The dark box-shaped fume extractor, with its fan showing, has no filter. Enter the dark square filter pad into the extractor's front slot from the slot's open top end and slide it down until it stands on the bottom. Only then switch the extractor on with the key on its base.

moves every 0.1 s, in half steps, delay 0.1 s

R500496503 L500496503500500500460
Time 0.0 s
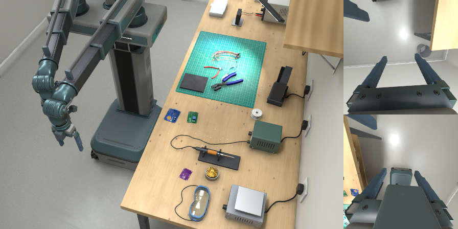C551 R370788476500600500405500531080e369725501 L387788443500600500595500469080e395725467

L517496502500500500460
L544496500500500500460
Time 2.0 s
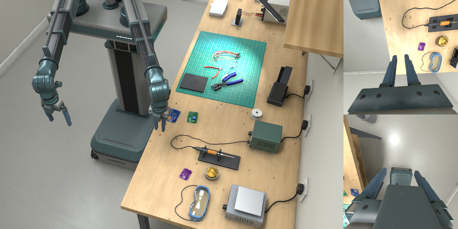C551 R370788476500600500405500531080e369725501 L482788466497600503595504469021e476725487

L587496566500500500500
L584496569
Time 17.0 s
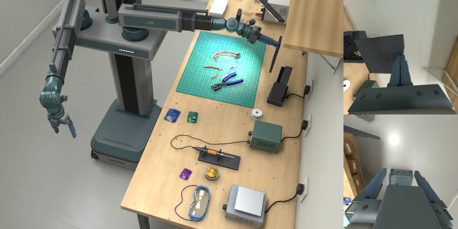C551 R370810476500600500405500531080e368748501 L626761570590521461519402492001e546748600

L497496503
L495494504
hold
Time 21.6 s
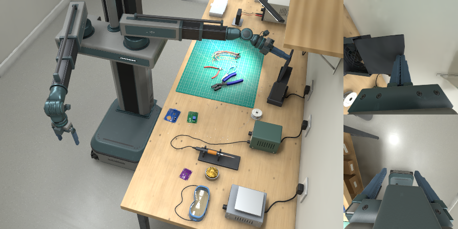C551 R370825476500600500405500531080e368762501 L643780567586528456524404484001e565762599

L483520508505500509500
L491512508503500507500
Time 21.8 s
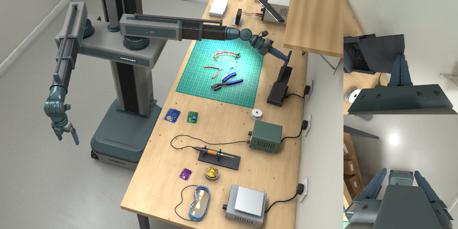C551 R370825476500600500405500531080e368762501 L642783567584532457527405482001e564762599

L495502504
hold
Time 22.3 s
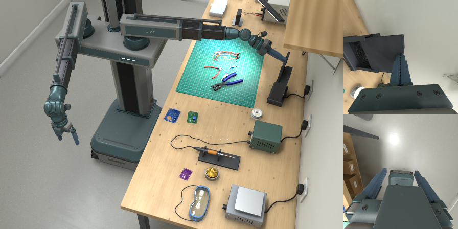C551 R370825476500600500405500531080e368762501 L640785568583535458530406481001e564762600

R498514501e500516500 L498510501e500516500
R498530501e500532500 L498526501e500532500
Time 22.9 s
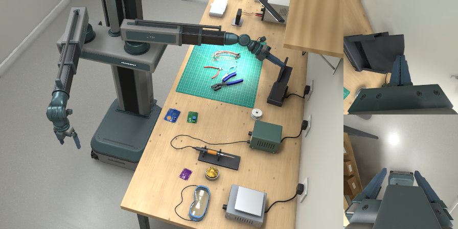C551 R370834476500600500405500531080e368770501 L641795568583536458531407481001e564770599

R500554503e501544502 L500546503e502544499
R498556501e500544500 L500546503e502544499
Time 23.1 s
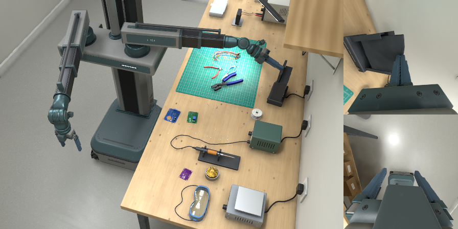C551 R370839476500600500405500531080e368775501 L640800568583537458531407480001e564775599

R498554501e500544500 L498544501e500544500
R498546501e500544500 L498536501e497544500
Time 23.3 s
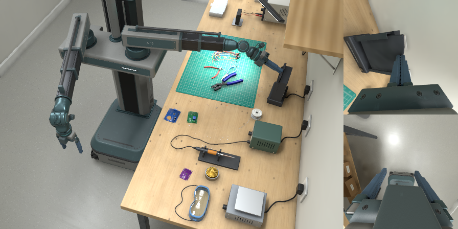C551 R370844476500600500405500531080e368780501 L641805568583537458531407480001e564780599

R498530501e500532500 L498522501e497532500
R498510501
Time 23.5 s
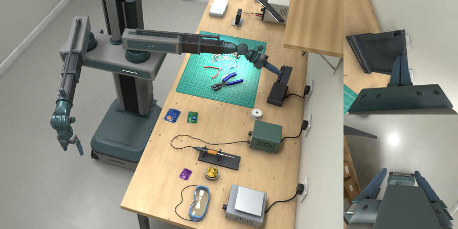C551 R370849476500600500405500531080e368785501 L640809568583535458530407481000e564785600

hold
L500496500500500500500
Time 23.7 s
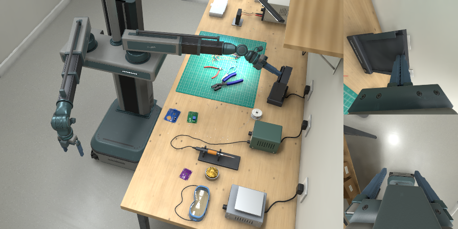C551 R370850476500600500405500531080e368787501 L640809568583535458530406481000e563787600

hold
hold
L501498502500500500540
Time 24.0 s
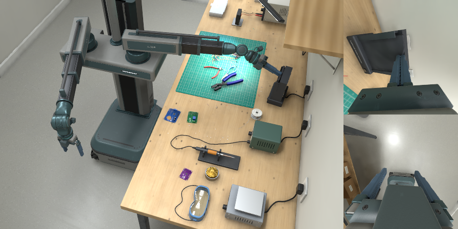C551 R370850476500600500405500531080e368787501 L640809568583535458530407481001e563787599

L501498502500500500540
L498496501500500500540
L498496501500500500540
L500498500500500500540
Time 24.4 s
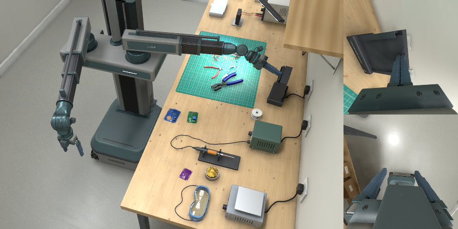C551 R370850476500600500405500531080e368787501 L640809568584535458530407481000e563787600

L500498500500500500540
L498496501500500500528
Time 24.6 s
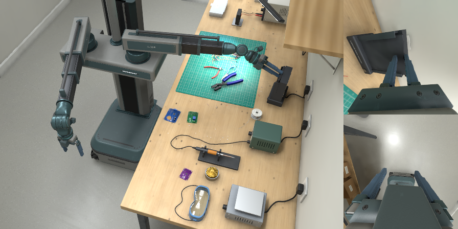C551 R370850476500600500405500531080e368787501 L640809568584535458530407481027e564787599

hold
hold
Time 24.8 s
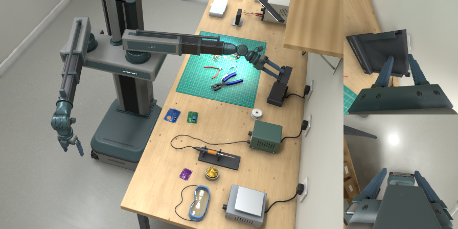C551 R370850476500600500405500531080e368787501 L641809568583535458530407481049e564787599

hold
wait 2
L489496506
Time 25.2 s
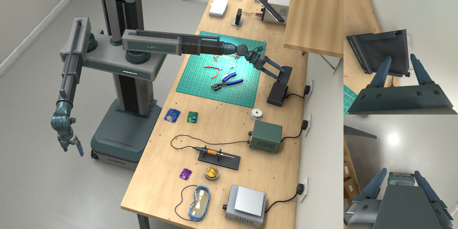C551 R370850476500600500405500531080e368787501 L640809568584535458530407481055e564787599

L479496512
L468496518
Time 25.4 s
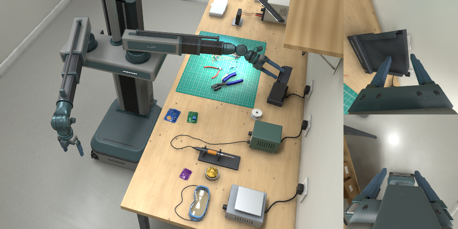C551 R370850476500600500405500531080e368787501 L639809569584535458530407481055e563787600

L464500519500500500460
L469516515503500507460
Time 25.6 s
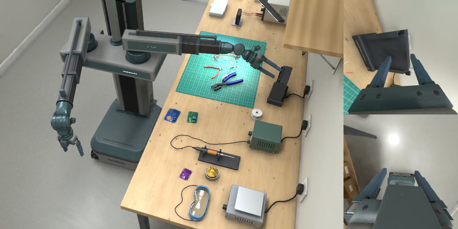C551 R370850476500600500405500531080e368787501 L636809571583535458530407481055e560787601

L476534509507500518460
L478552502510500525500
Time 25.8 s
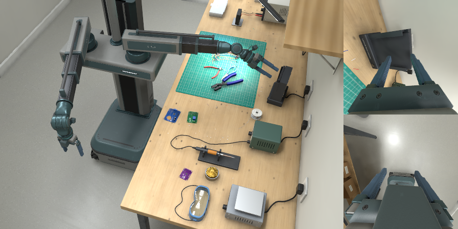C551 R370850476500600500405500531080e368787501 L633812572582540459534408479051e557787602

L476564499514498533460
L475566492515498534471
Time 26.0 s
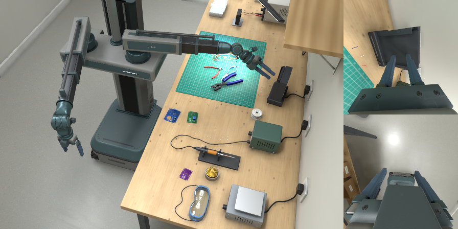C551 R370850476500600500405500531080e368787501 L631818572578549460543413475022e557787602

L475564484515498534500
L478560476515500534500
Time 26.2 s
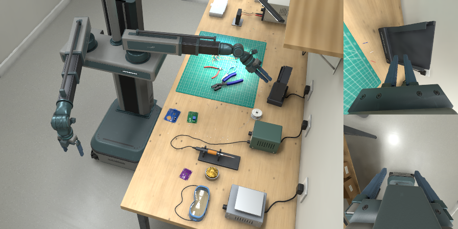C551 R370850476500600500405500531080e368787501 L628825571571561464553421471015e559787599

L481556469515500534500
L483546470513500528500
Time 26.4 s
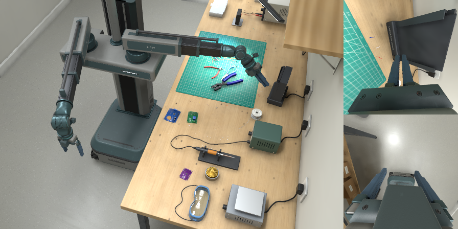C551 R370850476500600500405500531080e368787501 L626832568563571468563430467000e561787595

L486534470510500522500
L492518481507500515500
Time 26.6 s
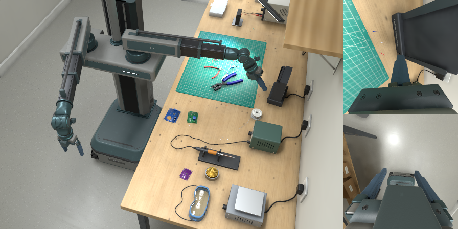C551 R370850476500600500405500531080e368787501 L624836564555579472570438464000e565787590

L495508491
L497500500500500503500
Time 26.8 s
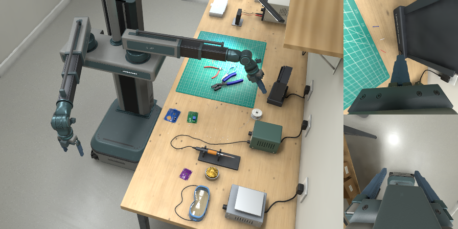C551 R370850476500600500405500531080e368787501 L624838562552581473572442463000e567787587

hold
hold
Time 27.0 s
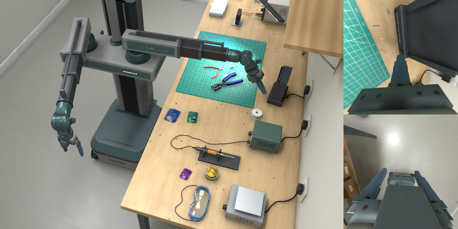C551 R370850476500600500405500531080e368787501 L624839562551582473573442463000e568787586

L498496501
R498498501 L498498501
R498508501e500510500 L498506501e500510497
R498524501e500526500 L498522501e499526498
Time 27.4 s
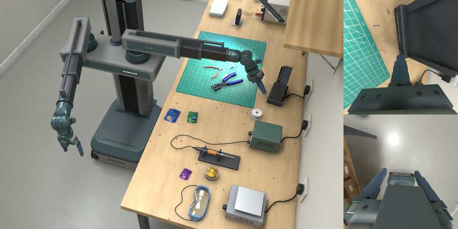C551 R370850476500600500405500531080e368787501 L624839562551582473573443463000e568787586

R498536501e500538500 L498534501e500538500
R498534501e500536500 L498532501e502536499
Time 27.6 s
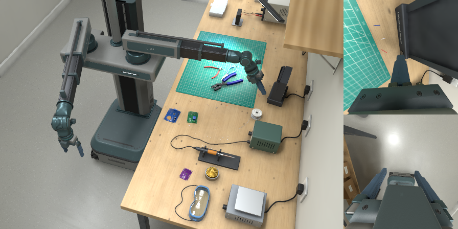C551 R370852476500600500405500531080e368790501 L624841562551582473573442463000e568790586

R498522501e500524500 L500520503e502524499
L500506503
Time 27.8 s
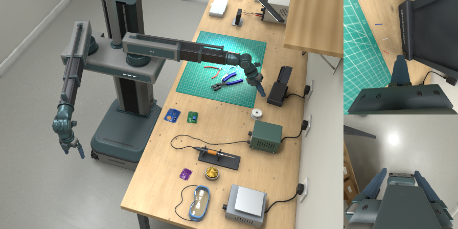C551 R370856476500600500405500531080e368794501 L624845562551582473573442463000e568794586

hold
hold
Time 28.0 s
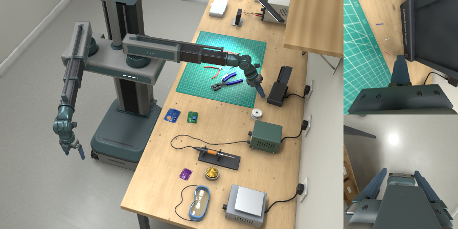C551 R370858476500600500405500531080e368795501 L624846562551582473573442463000e568795586

hold
hold
L502496499
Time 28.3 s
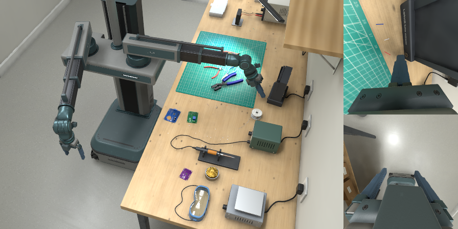C551 R370858476500600500405500531080e368795501 L624846562551582473573443463000e568795586

L506496495
L508496494
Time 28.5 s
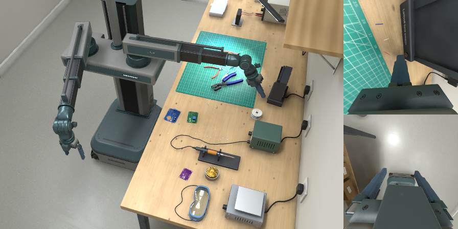C551 R370858476500600500405500531080e368795501 L624846562551582473573442463000e568795586

L507496497
L506496498
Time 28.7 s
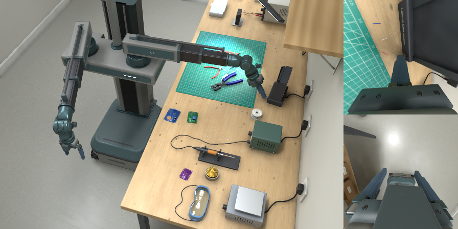C551 R370858476500600500405500531080e368795501 L625846561551582473573442463000e569795585

L506496498
L506496498
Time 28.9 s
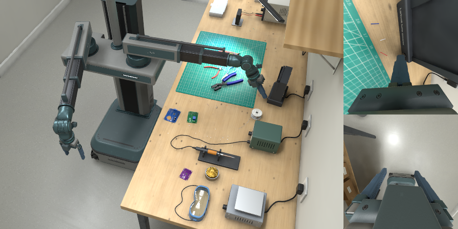C551 R370858476500600500405500531080e368795501 L626846561551582473573442463000e570795585

L506496498
L506496498
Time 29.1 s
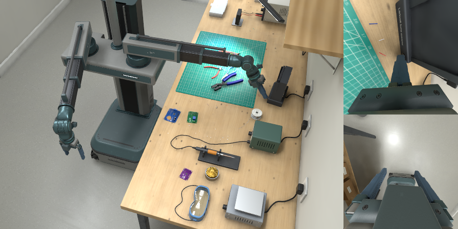C551 R370858476500600500405500531080e368795501 L627846560551582473573442463000e571795585

L506496498
L498496501
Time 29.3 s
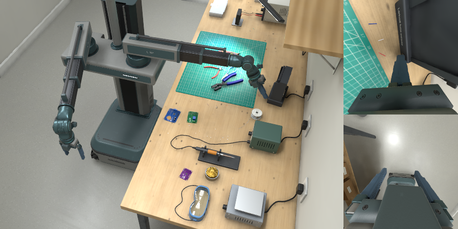C551 R370857476500600500405500531080e368795501 L627846560551582473573443463000e571795584

L497498503
hold
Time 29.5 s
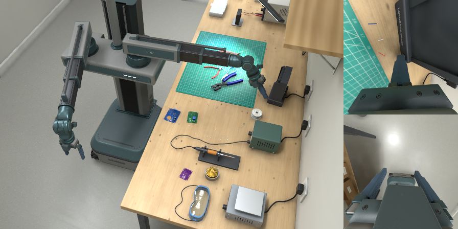C551 R370858476500600500405500531080e368795501 L627846560551582473573442463000e571795584

hold
hold
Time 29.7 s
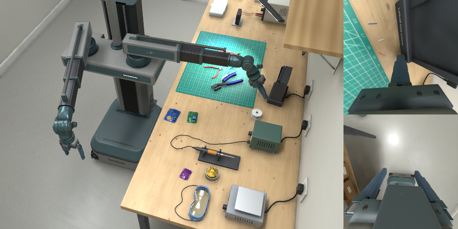C551 R370858476500600500405500531080e368795501 L627846560551582473573443463000e571795585

hold
L495484504497500490500
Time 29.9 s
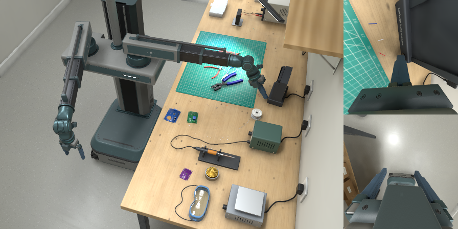C551 R370858476500600500405500531080e368795501 L627846560551582473573443463000e571795585

L489468506492500481500
L479454512486500473500
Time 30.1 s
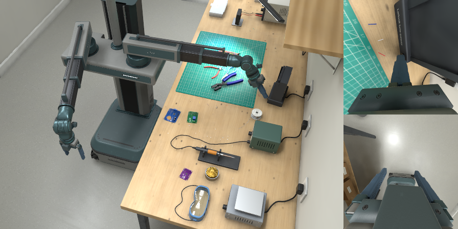C551 R370858476500600500405500531080e368795501 L626845561555579472570439464000e570795585

L473442514484500467528
L465436518485500466500
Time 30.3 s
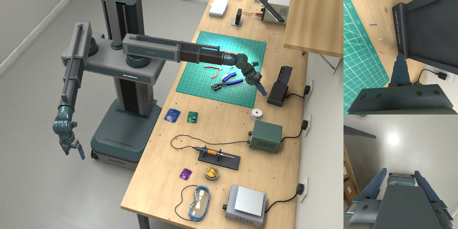C551 R370858476500600500405500531080e368795501 L624840562562571468563430467000e563795588

L461432519484500464540
L459430520484500467540
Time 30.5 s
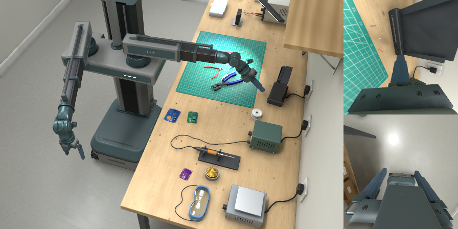C551 R370858476500600500405500531080e368795501 L620833564571561464554421471000e554795592

L459430520485500469540
L467440516487500474540
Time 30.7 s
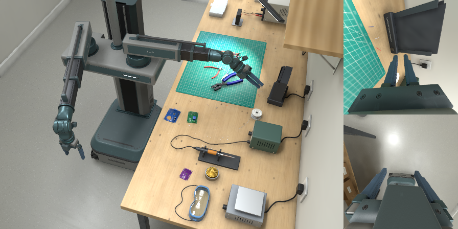C551 R370858476500600500405500531080e368795501 L616826566577550461544413476024e545795596

L476454512489500480540
L488472507496500488535
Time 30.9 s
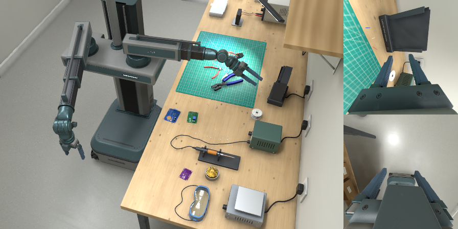C551 R370858476500600500405500531080e368795501 L613821567581541459536409481052e539795599

hold
hold
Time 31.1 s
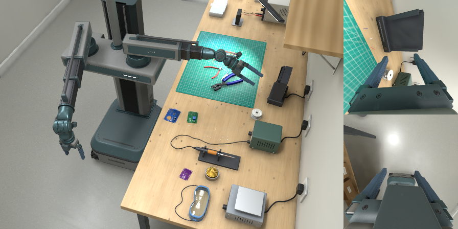C551 R370858476500600500405500531080e368795501 L612819568583538459533408481080e536795600

hold
hold
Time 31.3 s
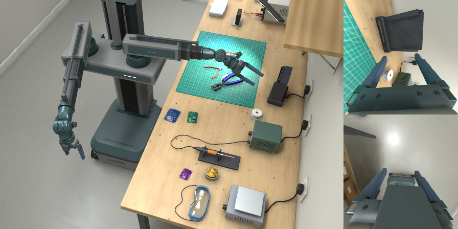C551 R370858476500600500405500531080e368795501 L612819568583538459533407481080e536795600

hold
hold
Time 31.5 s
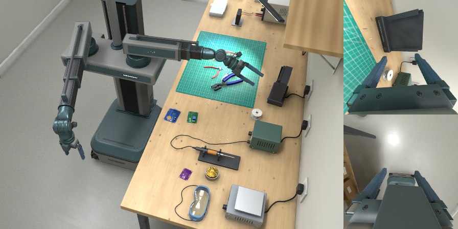C551 R370858476500600500405500531080e368795501 L612819568583538458533407481080e536795600

hold
hold
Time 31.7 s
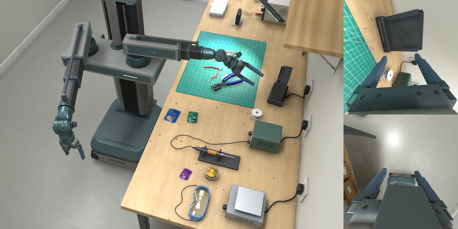C551 R370858476500600500405500531080e368795501 L612819568583538458533407481080e536795600

hold
hold
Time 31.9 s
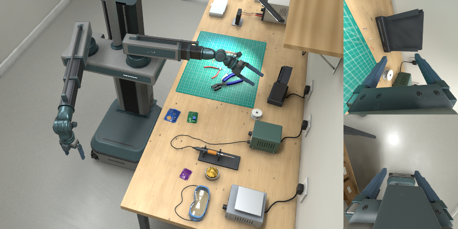C551 R370858476500600500405500531080e368795501 L612819568583538458533407481080e536795600

hold
hold
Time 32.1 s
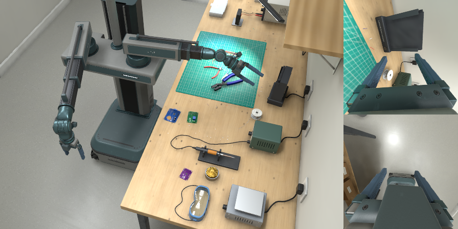C551 R370858476500600500405500531080e368795501 L612819568583538458533407481080e536795600

hold
hold
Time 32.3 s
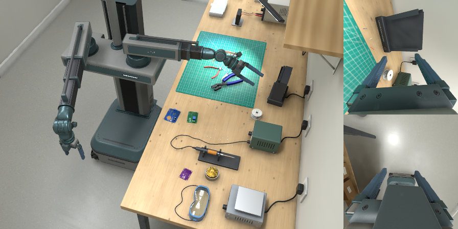C551 R370858476500600500405500531080e368795501 L612819568583538458533408481080e536795600

hold
hold
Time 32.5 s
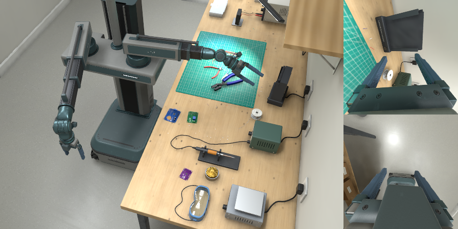C551 R370858476500600500405500531080e368795501 L612819568583538458533408481080e536795600

hold
hold
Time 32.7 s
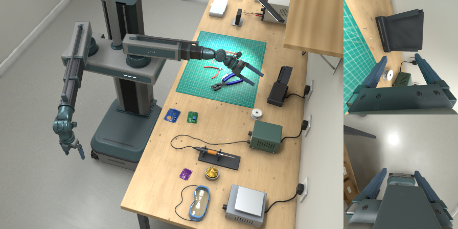C551 R370858476500600500405500531080e368795501 L612819568583538458533408481080e536795600

done
